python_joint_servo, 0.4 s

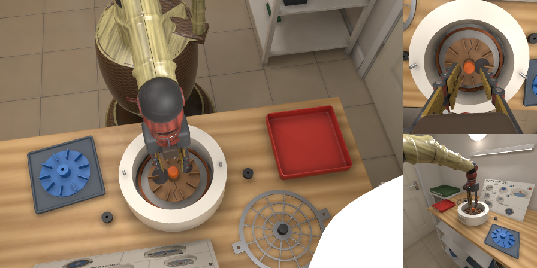R joints -28 13 18 75 0 73 0, 576 287 124, 0 0 -100, 47 -88 0, 41. Torso joints 26. Camera 942 459 1025, -45 -12 -88, -25 97 0
arm.servo_j([-0.483, 0.226, 0.322, 1.315, -0.001, 1.271, -0.002])
arm.gripper.move(0.041)
torso.move(0.026)

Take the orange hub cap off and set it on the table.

arm.servo_j([-0.482, 0.231, 0.346, 1.336, -0.001, 1.221, -0.002])
